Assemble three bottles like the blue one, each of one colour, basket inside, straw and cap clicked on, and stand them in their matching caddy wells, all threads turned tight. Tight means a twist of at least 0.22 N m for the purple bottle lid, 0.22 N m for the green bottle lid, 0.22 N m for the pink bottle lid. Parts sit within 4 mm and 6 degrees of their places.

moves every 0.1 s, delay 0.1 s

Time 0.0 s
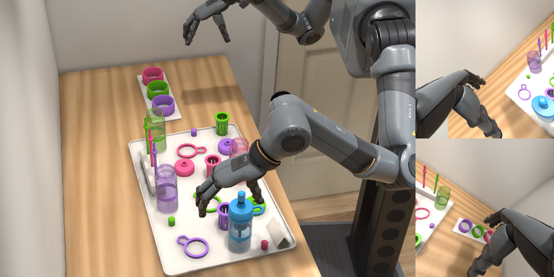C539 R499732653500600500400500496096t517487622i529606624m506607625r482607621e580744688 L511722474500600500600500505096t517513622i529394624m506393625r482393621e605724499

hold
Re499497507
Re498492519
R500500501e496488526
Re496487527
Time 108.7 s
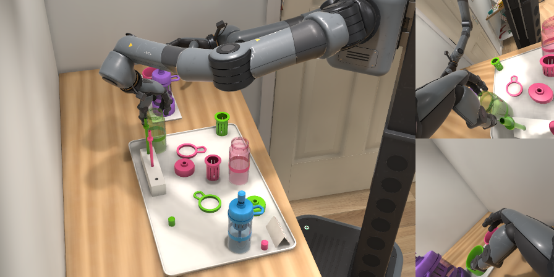C539 R471769680442526423420500560076t517500624i528592625m506593625r487540567e605739705 L461759593499600500433499426056t517490624i527418625m506419625r487459566e513682536

Li500505500m500506500
Lt500497500i500505500m500506500
Lt500496500i499506500m500506500
Li499506500m500506500
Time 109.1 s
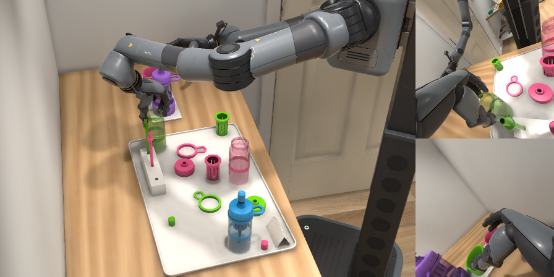C539 R471769680442526423420500560076t517500624i528592625m506593625r487540567e605739705 L461759593499600500433499426046t517487624i526423625m506425625r487459566e513682536

Lt500501500i499506500m500501500
Li499506499m500500499
Lt500498500i500502500m500503499
Lt501491499i500503499m500505499r500500499
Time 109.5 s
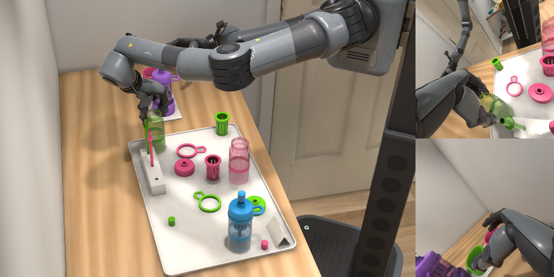C539 R471769680442526423420500560076t517500624i528592625m506593625r487540567e605739705 L461759593499600500433499426044t516488624i526429625m506427625r487459566e513682536

Lt501485498i500504499m500507498r500500497
Lt501484498i500506499m500508498
Li499508498r500500497
Lt501486498i499509498m500507498r500500497
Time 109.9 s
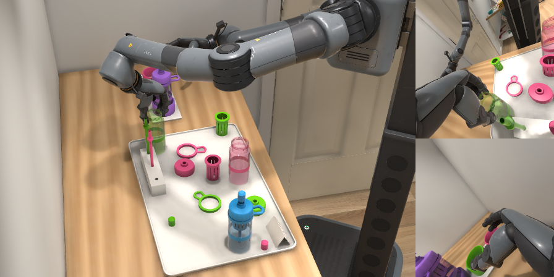C539 R471769680442526423420500560076t517500624i528592625m506593625r487540567e605739705 L461759593499600500433499426040t517485624i526428625m506430625r487459564e513682536

hold
Lr500500497
hold
Lr500500497
L500495500
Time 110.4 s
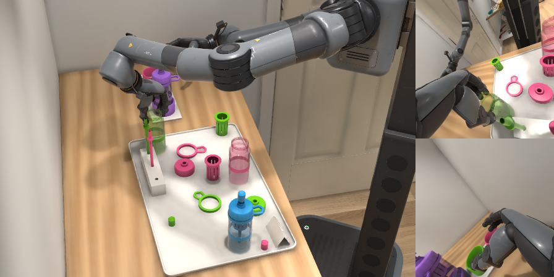C539 R471769680442526423420500560076t517500624i528592625m506593625r487540567e605739705 L461759593499600500433499426039t517485624i526429625m506430624r487459560e513682536

L500487500
L500477501r500499499e500486497
L500468502
L500458504500499500500
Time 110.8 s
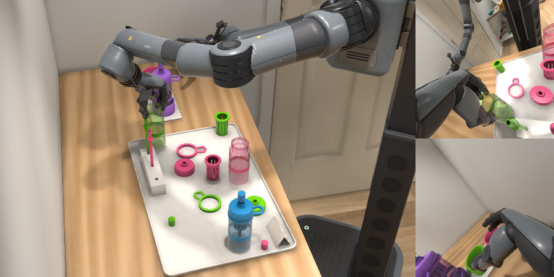C539 R471769680442526423420500560076t517500624i528592625m506593625r487540567e605739705 L461752594499600500433499426039t517485624i526429625m506430624r487459558e513679535

L500448509500498499500r500499499
L499443516500497500500
L499443523500496500500e499478505
L499446530500494499500e496480511
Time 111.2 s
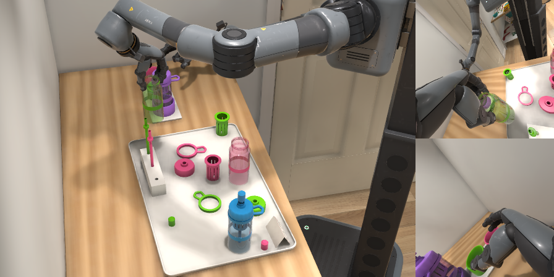C539 R471769680442526423420500560076t517500624i528592625m506593625r487540567e605739705 L460730599499600500436499424039t517485624i526429625m506430624r487458557e514672534

L498450537500493500500e494483516
L498457544500492500500e492487521
L498463549500490500500e490489526
L498472554500489500500e490491530
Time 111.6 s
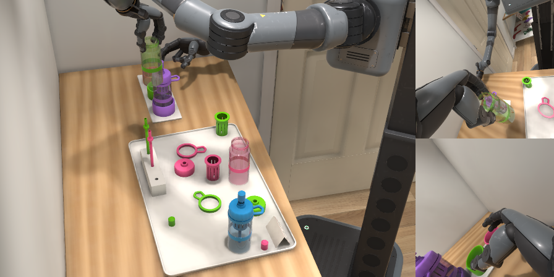C539 R471769680442526423420500560076t517500624i528592625m506593625r487540567e605739705 L460709615500600500445500417039t517485624i526429625m506430624r486458557e511664540

L497482557500488500500e491492534
L497494560500488500500
L497506560501488500500
L498521556501489501500
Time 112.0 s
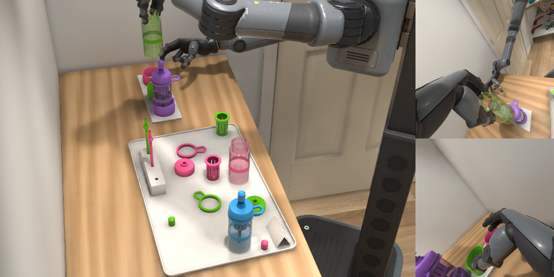C539 R471769680442526423420500560076t517500624i528592625m506593625r487540567e605740705 L459703640501600499460500408039t517485624i526429625m506430624r486458557e507661555

L498535548501490501500e496512530
L498547536501493501500e497517525
L498555524500495501500e498524519
L499560514500497501500e499528513
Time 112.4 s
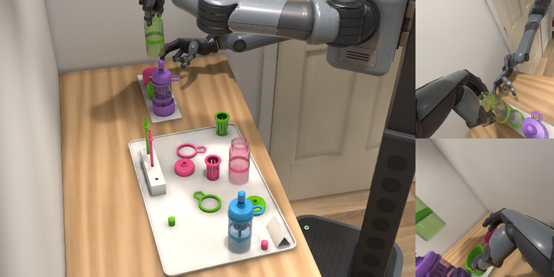C539 R471769681442526423420500560076t517500624i528592625m506593625r487540567e605739705 L458719659500600500472500404039t517485624i526429625m506430624r486458557e505666569

L500560506e500527509
L500551500e501523505
L500537499e502517502
L501522499e501510502
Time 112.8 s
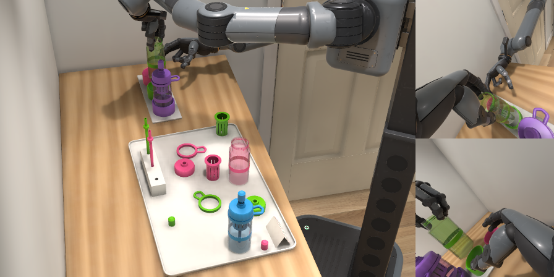C539 R471769680442526423420500560076t517500624i528592625m506593625r487540567e605740705 L457742662500600499474499403039t517485624i526429625m506430624r486458557e505677574

L501510499
hold
hold
L500499500
hold
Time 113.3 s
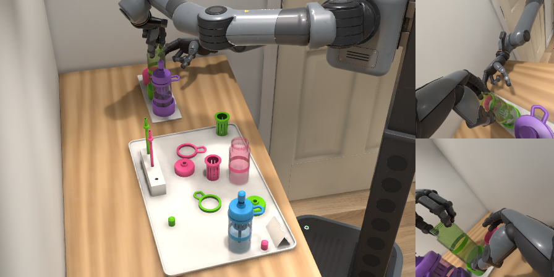C539 R471769680442526423420500560076t517500624i528592625m506593625r487540567e605739705 L457746662500600500474500404039t517485624i526429625m506430624r486458557e505680575

hold
L500499500
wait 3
L501500500
L501502499501499500500
L501505499501499501500
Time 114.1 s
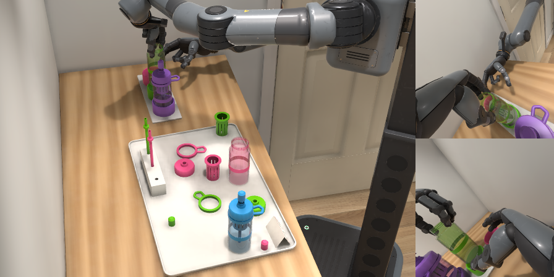C539 R471769680442526423420500560076t517500624i528592625m506593625r487540567e605739705 L457746662500600500474500404039t517485624i526429625m506430624r486458557e505680575

L501506499501500501500
L501505499
L500505499
L500505500
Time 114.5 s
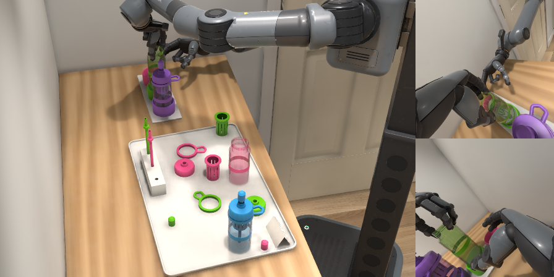C539 R471769680442526423420500560076t517500624i528592625m506593625r487540567e605739705 L457748662499600501474501403039t517485624i526429625m506430624r486458557e505681574

L501505500
L501505500
L500506500
L500505500
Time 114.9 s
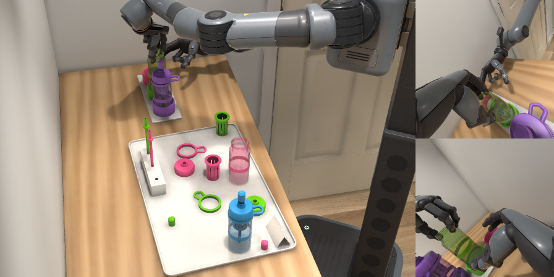C539 R471769680442526423420500560076t517500624i528592625m506593625r487540567e605739705 L458751662499600501474501403039t517485624i526429625m506430624r486458557e505682574

L500505500
L500505500
L501505500
L501505500
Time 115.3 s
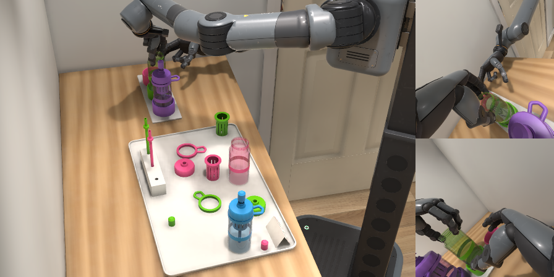C539 R471769680442526423420500560076t517500624i528592625m506593625r487540567e605739705 L457753662499600501474501403039t517485624i526429625m506430624r486458557e506684575

L500506500
L500505500
L500505500
L500505500
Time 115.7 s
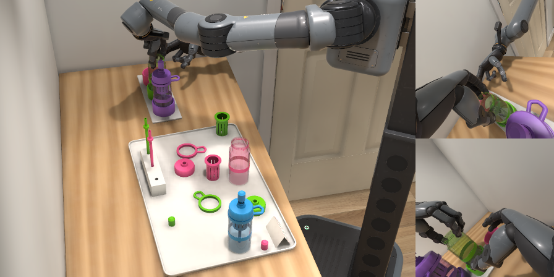C539 R471769680442526423420500560076t517500624i528592625m506593625r487540567e605739705 L458756662499600501474501403039t517485624i526429625m506430624r486458557e506685575

L500505500
L501505500
L501506500
L500504500
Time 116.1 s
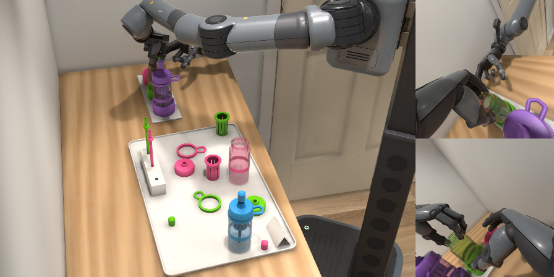C539 R471769680442526423420500560076t517500624i528592625m506593625r487540567e605739705 L458758662499600501474501403039t517485624i526429625m506430624r486458557e506686576

L500500500
L500499499
hold
hold
